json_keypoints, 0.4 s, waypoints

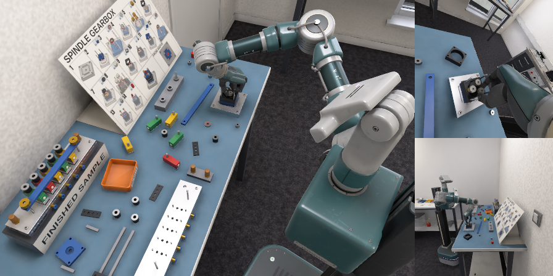R 514 -286 80, -1 1 -100, -49 -87 -1, 4, tips 15 34 124, 16 61 125, 7 44 65, -10 42 57, -22 41 52. Base. Camera 86 461 915, 35 -50 -79, -81 -58 0
{"arm": {"points": [514.5, -287.4, 200.0, 519.6, -275.8, 80.1, 507.9, -296.5, 80.0], "thumb": [15.5, 33.5, 123.6], "index": [15.9, 60.6, 124.7], "middle": [6.6, 44.1, 65.1], "ring": [-10.3, 41.8, 57.4], "little": [-21.7, 41.3, 52.0]}, "base": [0.0, 0.0, 0.000]}

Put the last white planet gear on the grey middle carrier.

{"arm": {"points": [514.4, -287.6, 200.0, 520.2, -274.8, 80.1, 507.1, -297.8, 80.0], "thumb": [15.3, 31.5, 123.8], "index": [15.8, 61.6, 124.7], "middle": [6.5, 44.1, 64.9], "ring": [-10.3, 41.5, 57.4], "little": [-21.2, 40.9, 52.4]}}
